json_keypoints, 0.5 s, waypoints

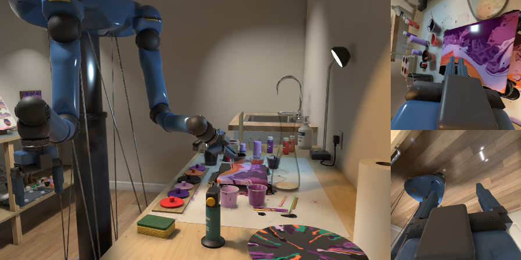R 363 -499 132, 0 0 -100, 1 -100 0, 94. L 545 212 127, 25 75 -61, 30 -66 -69, 9. Base. Camera 1161 -898 426, -58 80 -15, 81 59 -1
{"right": {"points": [362.4, -499.4, 251.6, 362.4, -442.2, 131.7, 363.1, -556.2, 131.5]}, "left": {"points": [514.7, 121.8, 200.2, 549.5, 202.2, 117.0, 541.0, 221.2, 136.8]}, "base": [0.0, 0.0, 0.000]}

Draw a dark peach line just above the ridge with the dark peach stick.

{"right": {"points": [362.7, -498.8, 251.8, 362.7, -441.7, 131.9, 363.3, -555.7, 131.7]}, "left": {"points": [509.9, 118.5, 201.4, 547.4, 199.0, 120.0, 541.9, 212.7, 133.4]}}
